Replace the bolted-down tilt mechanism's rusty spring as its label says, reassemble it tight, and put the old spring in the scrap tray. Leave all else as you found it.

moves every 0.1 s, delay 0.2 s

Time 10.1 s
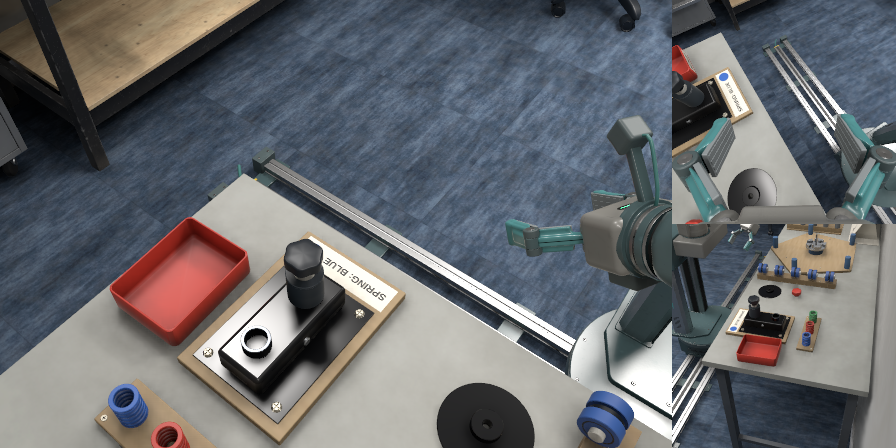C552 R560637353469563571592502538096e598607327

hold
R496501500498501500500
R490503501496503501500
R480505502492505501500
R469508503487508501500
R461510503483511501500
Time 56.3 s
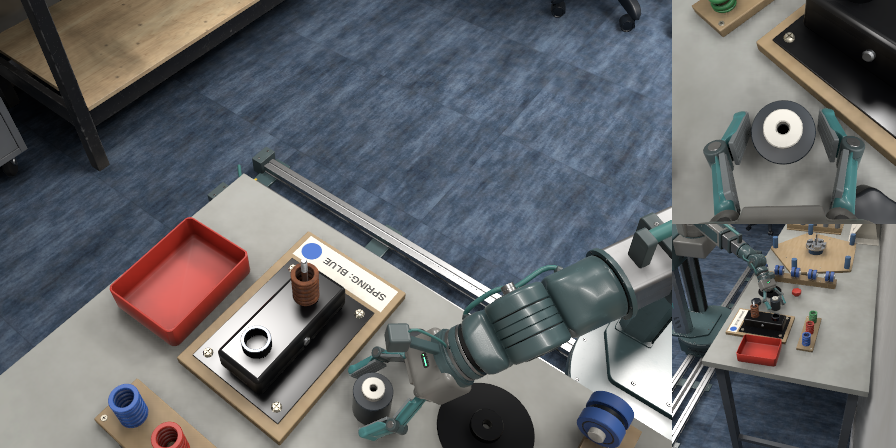C552 R512694327425565490486500599068e578651342

R515456511500501500490
R507453522500503499500
R493459533500505497500
R480468541500508497500
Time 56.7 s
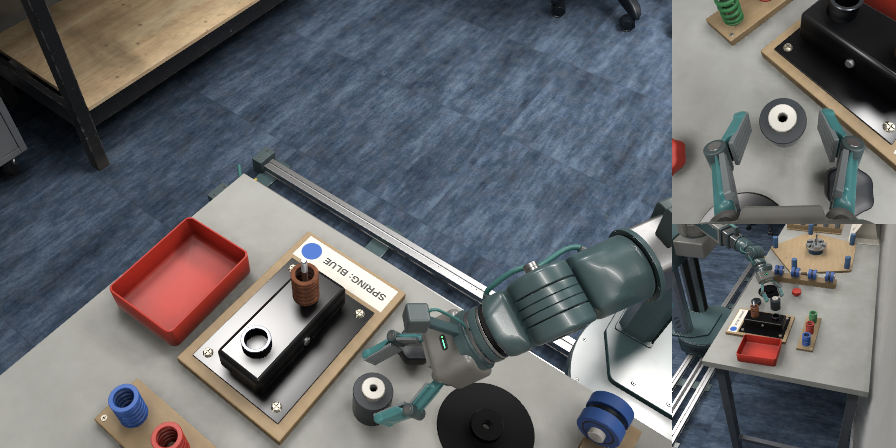C552 R517682330425566490487500599067e583640345

R471476545501509496500
R468479547501510496500
R470481545501509497500
R473483540500508498500
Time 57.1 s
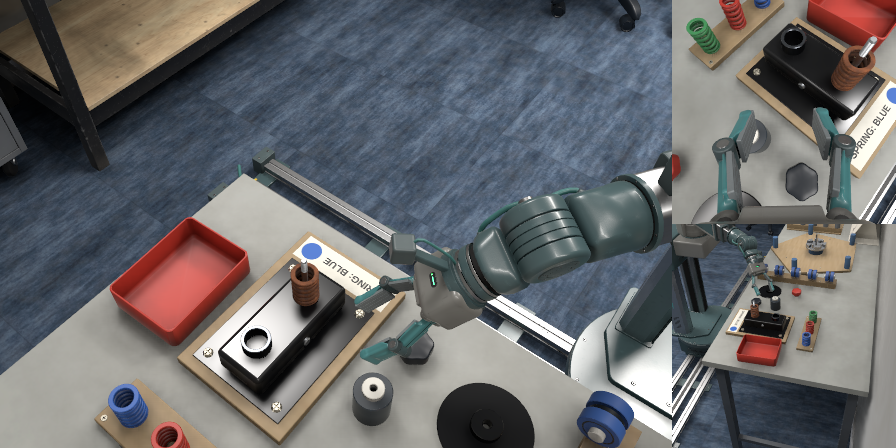C552 R510670344428569497496500600058e574630354

R479487531500506498500
R485491521500504498500
R491495512
R496498506
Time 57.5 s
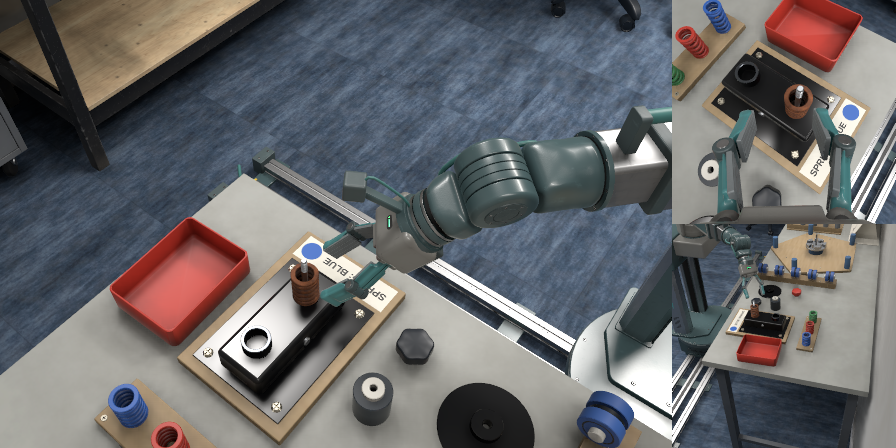C552 R502665357430571503505500600058e566625360

R499499502500501500500
hold
hold
hold
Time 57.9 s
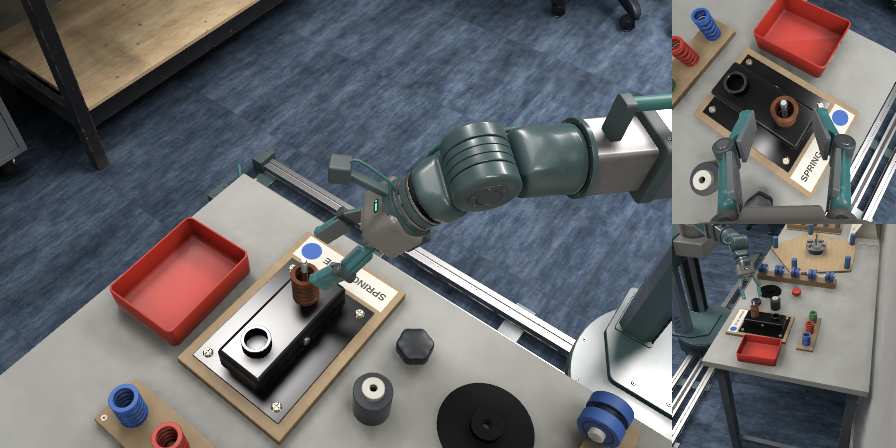C552 R500664360431572504507500600058e564624362

R497505500500500500496
R494511500
R488521501
R484528501
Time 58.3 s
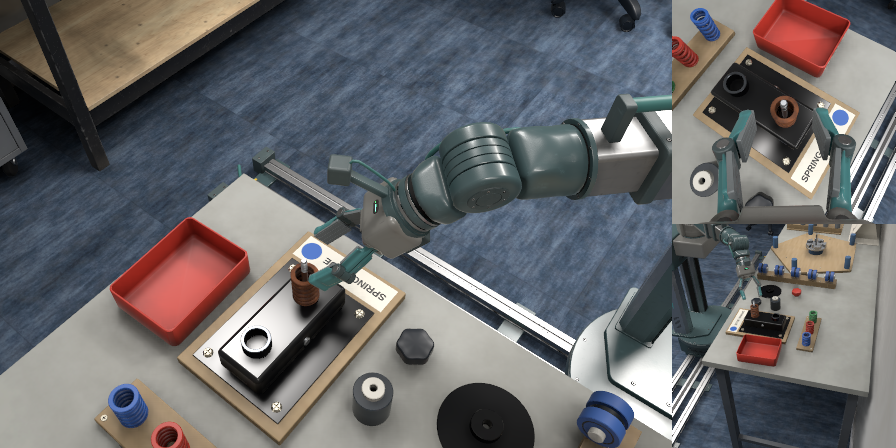C552 R499665360431572505507500600057e563625362

R483530501
R484528501
R488521501
R492514500
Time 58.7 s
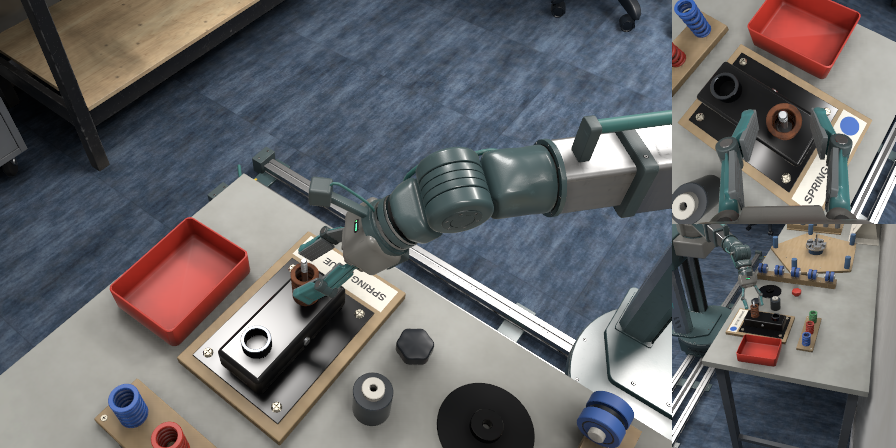C552 R493675361431572505507500600054e557633362

hold
R499502500
R500501500
hold
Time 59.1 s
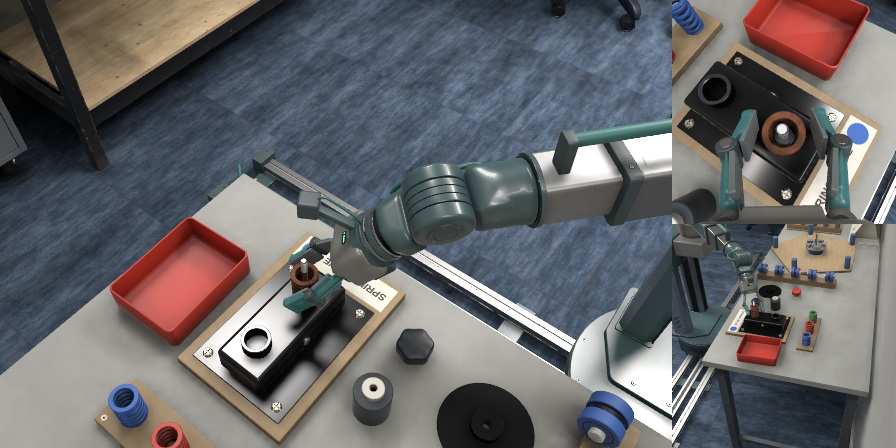C552 R491679361431572505507500600054e555636362

hold
R500500500500500500468
hold
hold
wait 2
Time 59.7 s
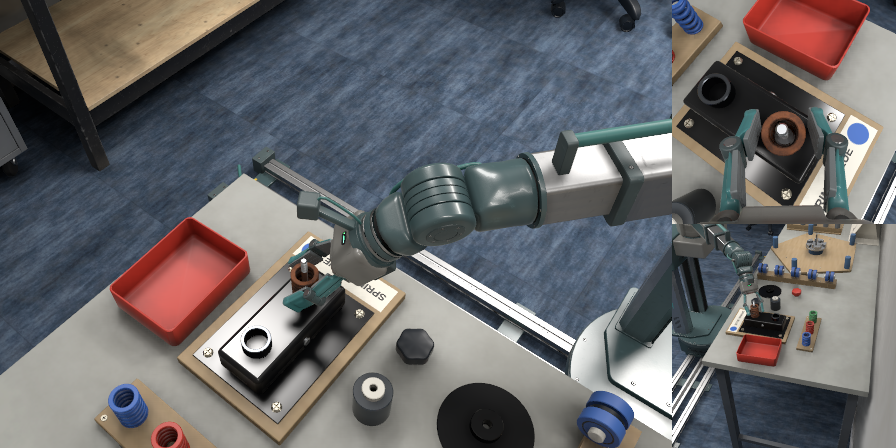C552 R491679361431572505507500600037e555636362

hold
R500499500
R500492500
R500482500
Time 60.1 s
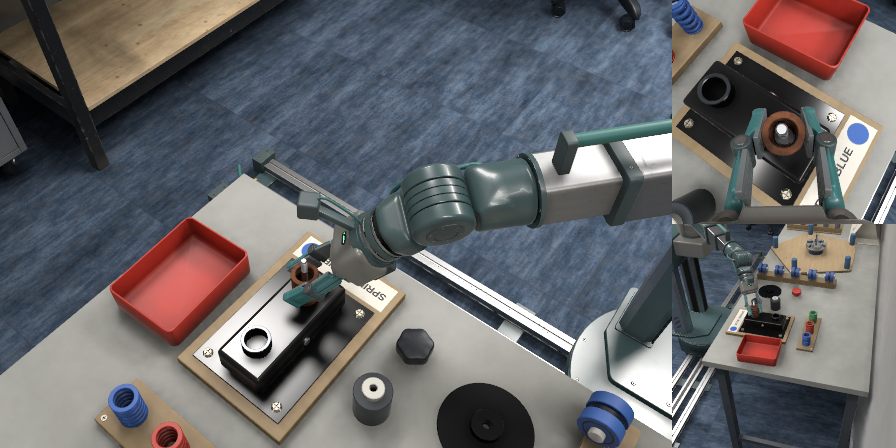C552 R491679361431572505507500600034e555636362

R500465500
R500451500
R499442500
R495443501
